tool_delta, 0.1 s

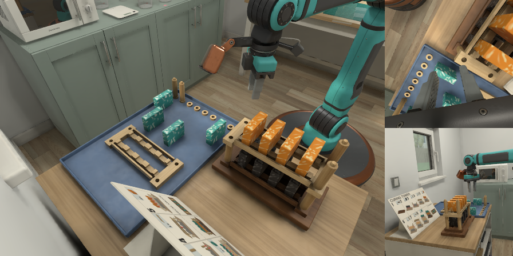R 176 396 559, 0 100 0, 6 0 -100, 35. Camera 1436, -1 70 71, 100 1 0

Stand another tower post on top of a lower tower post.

R458446516501499500500
